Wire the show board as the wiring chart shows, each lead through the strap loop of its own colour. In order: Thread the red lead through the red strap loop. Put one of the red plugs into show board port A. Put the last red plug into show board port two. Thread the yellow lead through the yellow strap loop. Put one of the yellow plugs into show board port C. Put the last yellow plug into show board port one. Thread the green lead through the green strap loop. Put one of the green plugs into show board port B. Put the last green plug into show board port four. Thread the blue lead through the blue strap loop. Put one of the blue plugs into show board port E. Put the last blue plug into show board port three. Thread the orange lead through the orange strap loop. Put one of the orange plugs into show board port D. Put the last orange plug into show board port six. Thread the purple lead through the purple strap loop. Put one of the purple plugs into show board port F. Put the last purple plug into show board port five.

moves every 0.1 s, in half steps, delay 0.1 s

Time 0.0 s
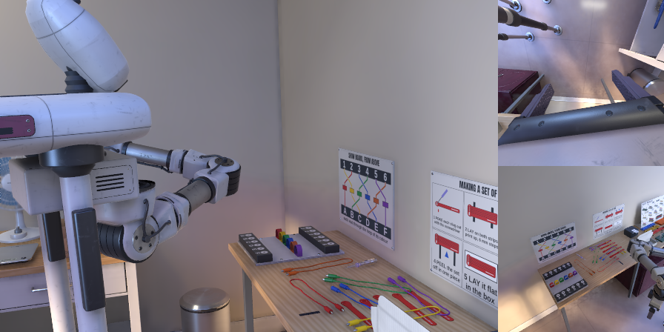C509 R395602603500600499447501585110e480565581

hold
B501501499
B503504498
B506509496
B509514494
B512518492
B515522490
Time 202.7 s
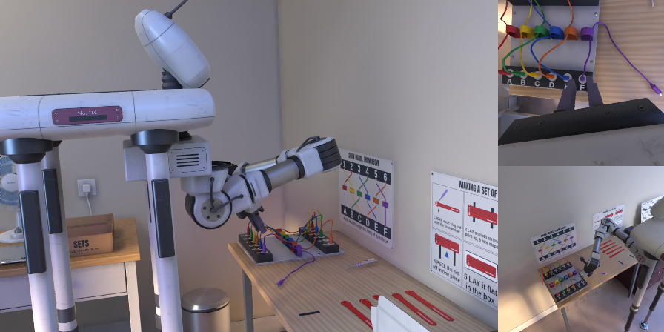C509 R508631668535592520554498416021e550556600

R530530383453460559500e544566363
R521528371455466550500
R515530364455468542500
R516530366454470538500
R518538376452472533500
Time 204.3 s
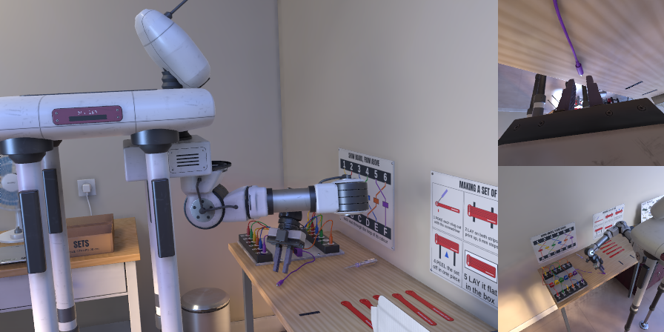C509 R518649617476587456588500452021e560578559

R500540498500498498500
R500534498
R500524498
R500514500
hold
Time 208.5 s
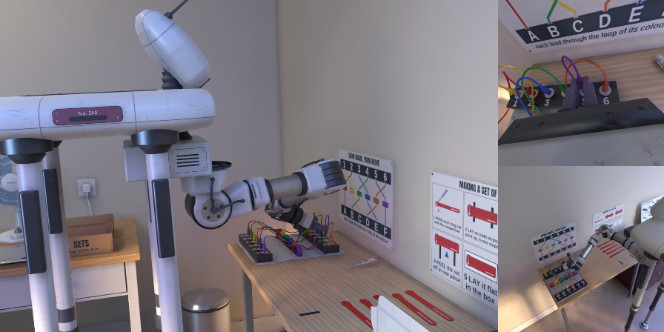C509 R565640695580550534539500408011e553572601

hold
R500502500500498498500
R503500497501490498500
R505498497501478498500
R510498498501472498500e515480455
R510498498503470495500e515480453
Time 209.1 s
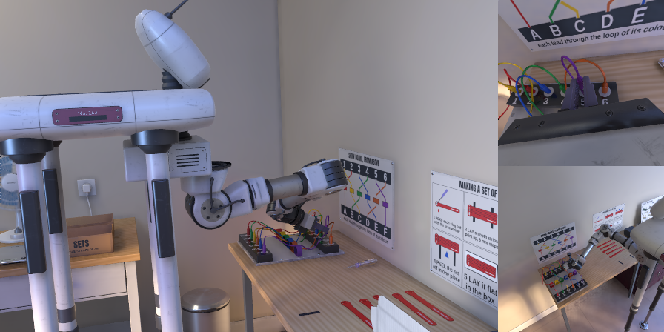C509 R566640695578549539545500411011e554572598

R508498498503468495500e513482453
R505500497503468497500e513486451
R501506498501472498500
R496512501500476500500e504490476
R489512505500484500500e498486499
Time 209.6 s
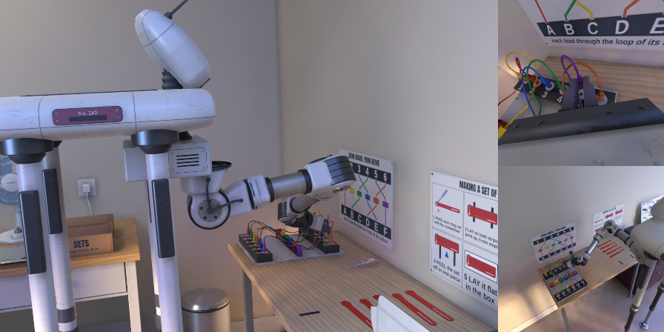C509 R567640694566546559567500426011e557568586

R487508507e495484512
R491504504e495490514
hold
hold
hold
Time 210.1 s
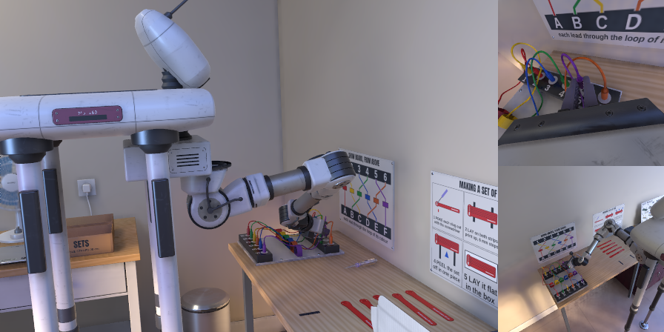C509 R565642695562546564572500431011e556565587

R500510500497500503500
R500518500494500508500
R500524500494500508500
R500526500
R500530498498500500500
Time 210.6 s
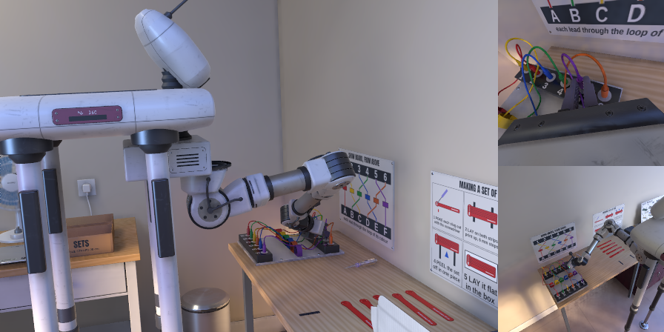C509 R565645695560550562572500430011e556566588

R500534498e500516508
hold
R500524498
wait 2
R501518498
R501510498
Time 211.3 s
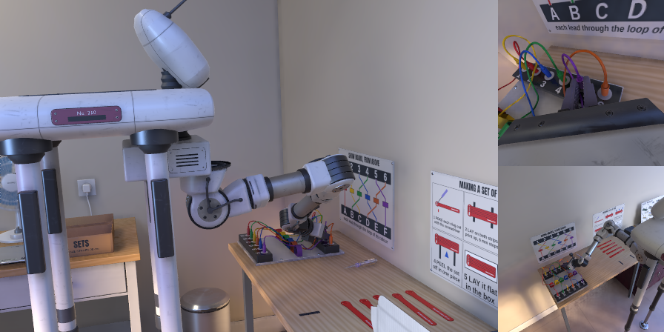C509 R565646695561548563572500430011e557568588

R500504498
R500500498
R500498498
hold
hold
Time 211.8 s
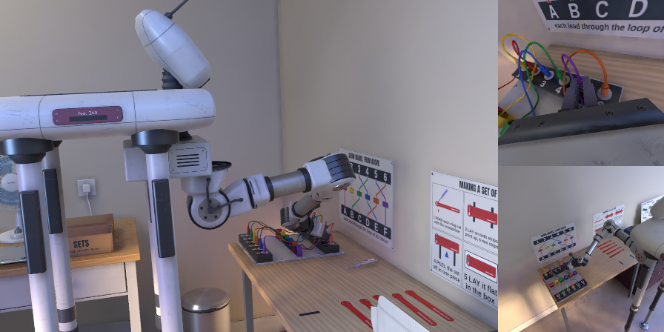C509 R565646695560550562572500431011e557567588

R500498498500500500511
hold
hold
hold
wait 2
R494494493
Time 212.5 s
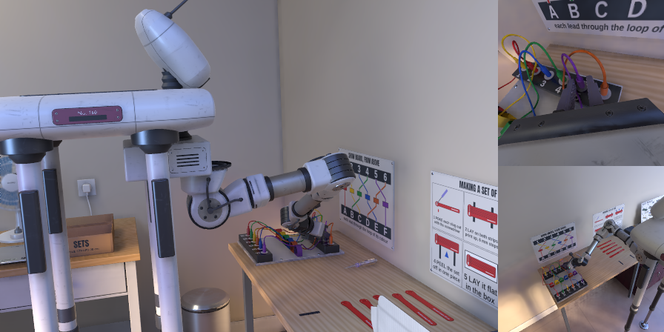C509 R565646695560550562572500430022e557567588

R480482478
R472464470495502505500e494454485
R472448470485506514500e488430484
R480430478477508522500e488436478
R487420483470512530500e496460468
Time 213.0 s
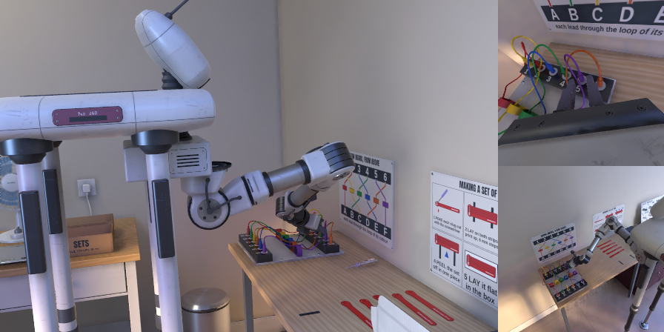C509 R560638689558557557570500429022e556559585

R491412473466516535500e501480465
R487402456467522539500e504494466
R479398439469524541500e500486467
R476398430471526540500e503496470
R480410437476522535500e501496479
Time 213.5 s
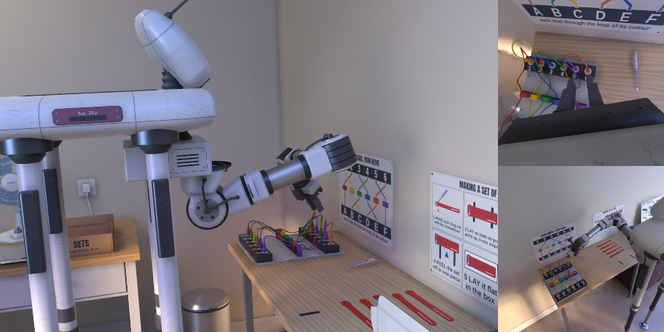C509 R556615679542585530557500418022e555552576

R486434452482518527500e500496485
R493462471489510515500e498492492
R497484486e498492499
R499498496499502502500
hold
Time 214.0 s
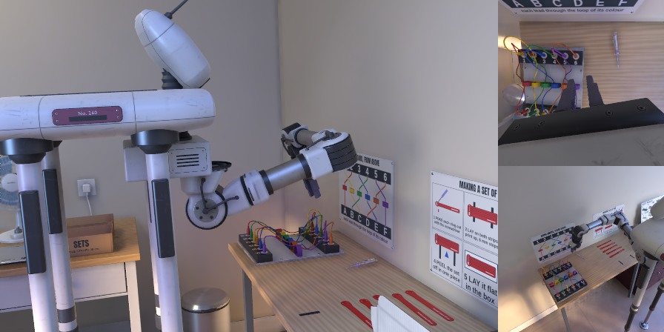C509 R553603671530594517549500413022e555551572

hold
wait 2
R498500482498500500500
R492500459
R487498433499500502500
R482498420499500502500
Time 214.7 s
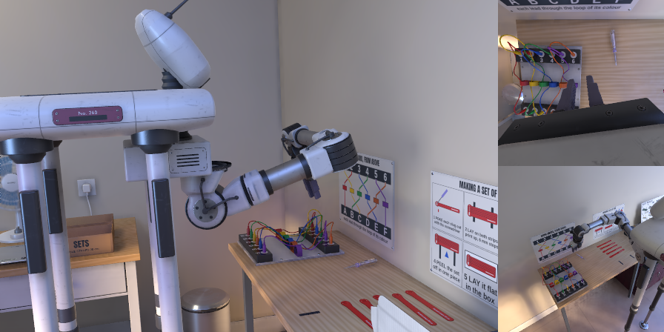C509 R553603667530594516548500412022e555550569

R481500414497500505500
R482502418497500505500
R485502434
R488500453497500503500
R494500477
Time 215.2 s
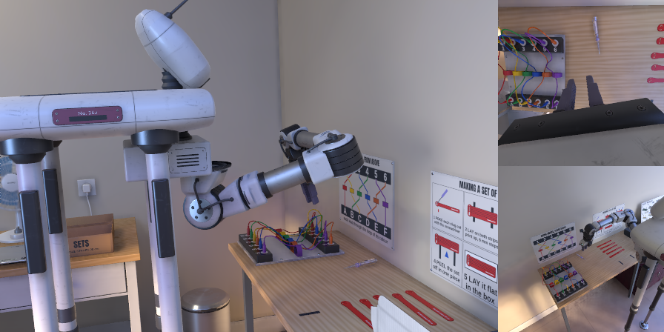C509 R548603648527595515548500412022e554550551

hold
R500500498
hold
hold
hold
